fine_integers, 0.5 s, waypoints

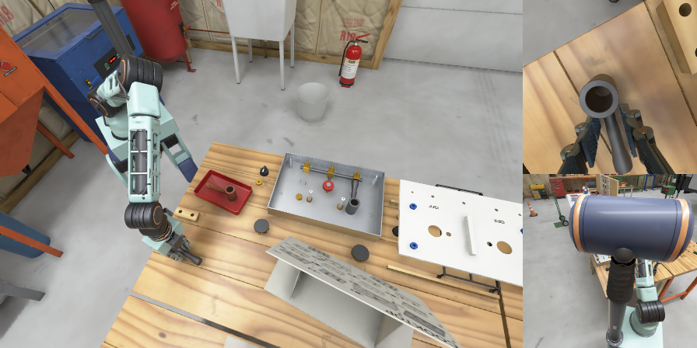R 576 -76 891, 0 0 -100, -40 92 0, 30. Base. Camera 979 22 1717, -48 30 -82, 60 80 -6
57600,-7579,89126,6465,-30709,-9,3004,0,0,0

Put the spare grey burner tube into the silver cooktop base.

57604,-7564,89135,6465,-30714,-13,706,-7,14,-1
